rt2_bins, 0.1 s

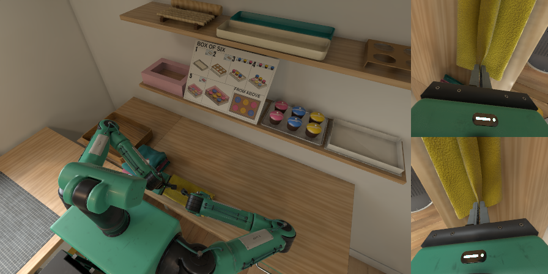R 393 -108 41, 42 0 -91, 91 -1 42, 4. L 392 126 40, 43 0 -90, -90 0 -43, 4. Base. Camera -5 -329 1091, 58 32 -75, 48 -88 0

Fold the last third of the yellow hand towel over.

0 128 128 128 128 128 128 252 127 128 128 128 128 128 253 128 128 128
